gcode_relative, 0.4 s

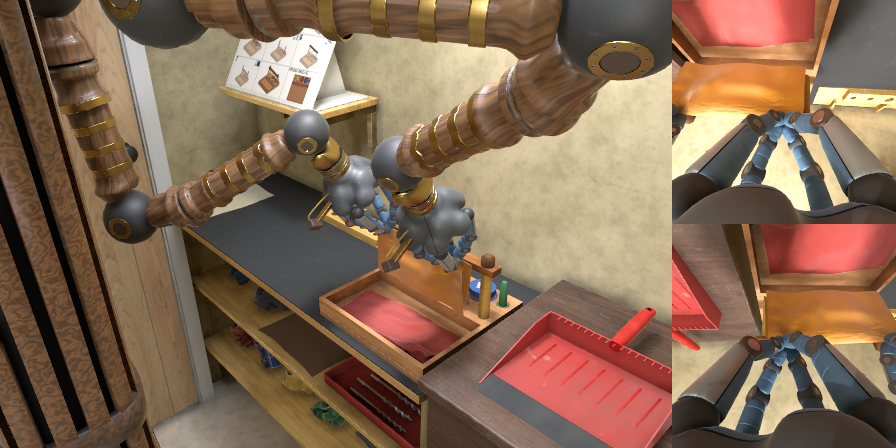R 535 -285 1000, 57 8 -82, 54 72 44, 2, tips 0 -10 180, 12 -3 180, 2 12 184, -9 4 180. L 538 -99 998, 57 -9 -81, -56 69 -47, 2, tips 0 11 177, 9 1 181, 2 -10 178, -10 -3 178. Base. Camera -171 -857 1531, 54 71 -46, 78 -63 -5

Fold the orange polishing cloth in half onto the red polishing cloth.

T1 G91 G1 X0.0 Y0.1 Z-2.9 A0.1 B-0.4 C0.0 S0.0
T2 G91 G1 X-0.2 Y1.0 Z-3.4 A0.0 B0.0 C0.0 S0.0
